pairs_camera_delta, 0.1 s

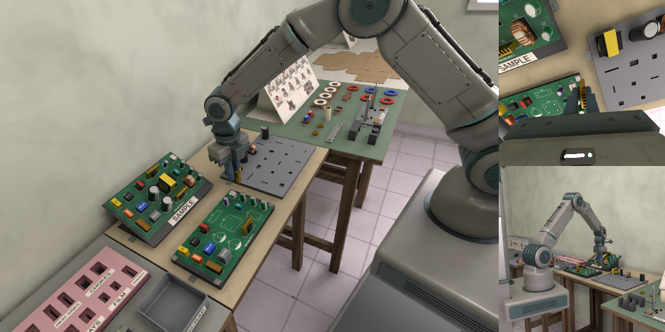R -45 24 793, 9 77 63, 70 -50 51, 13. Base. Camera 1398, -9 -78 -63

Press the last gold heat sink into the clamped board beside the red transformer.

position x=-10 y=+12 z=-13 rotation rx=-1.8 ry=-15.1 rz=-12.2 grip=-13 | base forward=+0 left=+0 turn_left=+0.0
